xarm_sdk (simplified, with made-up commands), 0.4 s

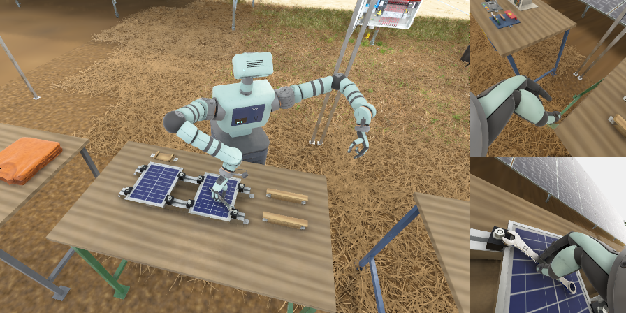R 502 -269 76, 13 4 -99, 38 -93 1, 9, tips 13 27 105, 18 49 105, 4 49 106. L 520 398 191, 13 -72 -68, -67 -57 47, 15, tips 13 -20 104, 13 -59 105, 5 -37 62. Base. Camera 1122 -432 966, -67 24 -70, 31 95 3
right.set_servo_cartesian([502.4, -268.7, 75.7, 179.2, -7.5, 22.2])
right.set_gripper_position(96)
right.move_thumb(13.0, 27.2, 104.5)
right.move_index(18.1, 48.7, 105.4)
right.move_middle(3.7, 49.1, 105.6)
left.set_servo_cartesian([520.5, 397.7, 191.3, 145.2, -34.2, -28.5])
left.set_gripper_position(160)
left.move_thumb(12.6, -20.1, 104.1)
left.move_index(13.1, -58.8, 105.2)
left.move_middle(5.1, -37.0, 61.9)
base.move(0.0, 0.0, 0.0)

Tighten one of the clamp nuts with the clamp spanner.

right.set_servo_cartesian([509.0, -264.4, 75.4, 179.0, -8.1, 23.4])
right.set_gripper_position(0)
right.move_thumb(14.0, 36.7, 101.5)
right.move_index(17.5, 42.0, 102.9)
right.move_middle(3.0, 46.3, 104.3)
left.set_servo_cartesian([520.4, 397.6, 191.3, 145.2, -34.2, -28.5])
left.move_thumb(12.8, -20.1, 104.1)
left.move_index(13.0, -58.9, 105.2)
left.move_middle(4.7, -37.1, 61.5)
base.move(0.0, -0.1, 0.0)
